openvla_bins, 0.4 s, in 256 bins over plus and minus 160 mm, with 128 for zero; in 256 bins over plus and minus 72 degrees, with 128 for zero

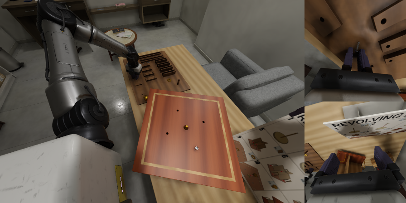R 440 73 279, 0 53 85, 33 80 -50, 94. L -122 -182 770, 0 53 85, 94 29 -18, 17. Base. Head 71 58. Camera 575, 0 -53 -85

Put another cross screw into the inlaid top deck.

128 128 128 128 128 128 255 128 128 128 128 128 128 0 128 128 128 128 128
